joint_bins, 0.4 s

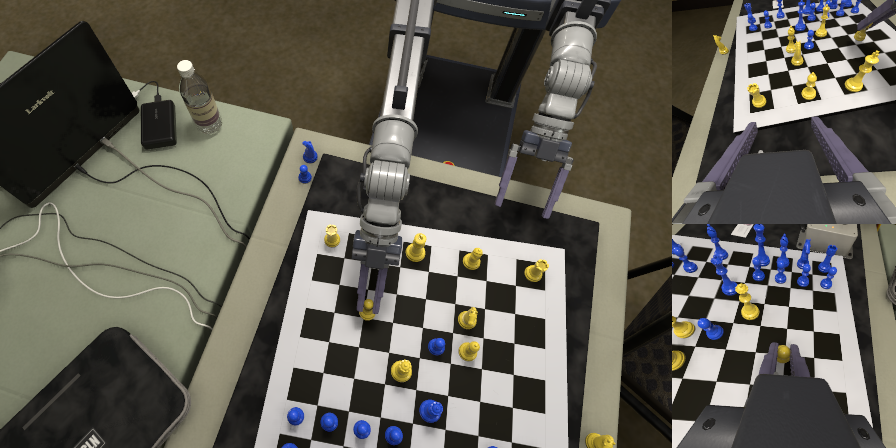R joints -7 143 170 0 -49 -1, 915 -64 79, 66 9 -75, 13 -99 0, 17. L joints 0 2 16 0 -43 0, 643 170 95, 73 0 -68, 0 -100 0, 80. Torso joints 536. Camera 1148 -35 937, -39 -14 -91, -29 96 -2

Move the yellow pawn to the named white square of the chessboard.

134 150 150 126 106 131 5 128 128 128 128 128 128 255 128
